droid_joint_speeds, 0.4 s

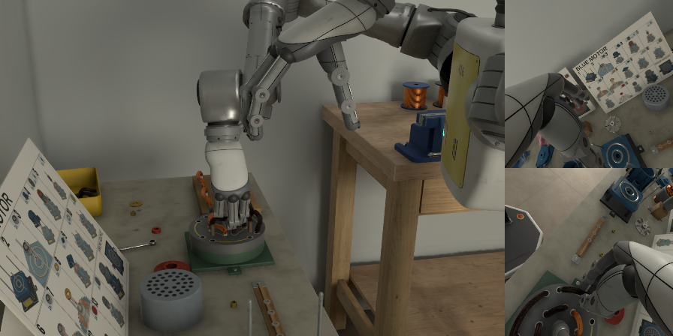R joints 103 31 -99 111 104 -48 -18, 508 60 104, 12 -33 -94, -32 88 -35, 3, tips 17 39 134, 26 58 135, 7 59 135, -11 43 66. L joints 104 112 -63 135 -84 93 -111, 367 350 375, 0 0 -100, -92 -39 0, 104, tips 9 10 133, 25 -112 135, 6 -113 135, -11 -113 131. Torso joints 694. Base. Camera 321 1020 566, 15 -92 -35, -99 -16 0

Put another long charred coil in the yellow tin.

[0.02, 0.02, 0.02, 0.01, 0.03, -0.02, -0.01, 1.00, 0.000, 0.000, 0.000, 0.000, 0.000, 0.000, 0.000, 0.000, 0.000, 0.000, 0.003, -0.009, 0.00, 0.00, 0.00, 0.00, 0.00, 0.00, 0.00, 0.00, 0.000, 0.000, 0.000, 0.000, 0.000, 0.000, 0.000, 0.000, 0.000, 0.000, 0.000, 0.000, -0.001, 0.000, 0.000, 0.000]
